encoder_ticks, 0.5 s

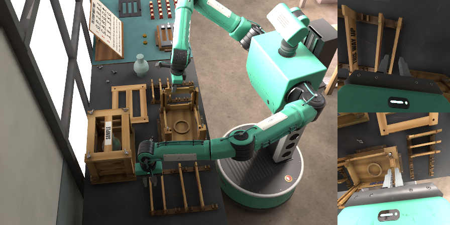R joints 128 34 -121 110 -71 72 82, 554 -152 201, 13 -4 -99, -27 -96 0, 8. L joints 96 16 -108 41 98 -84 -81, 819 239 91, 4 13 -99, 97 -26 1, 30. Torso joints 542. Base. Camera 980 956 1472, -21 -60 -77, -93 36 -2
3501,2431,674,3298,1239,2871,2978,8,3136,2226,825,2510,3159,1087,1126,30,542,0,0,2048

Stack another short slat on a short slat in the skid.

3449,2418,626,3322,1170,2797,3020,0,3120,2224,803,2509,3170,1115,1127,30,543,0,0,2048
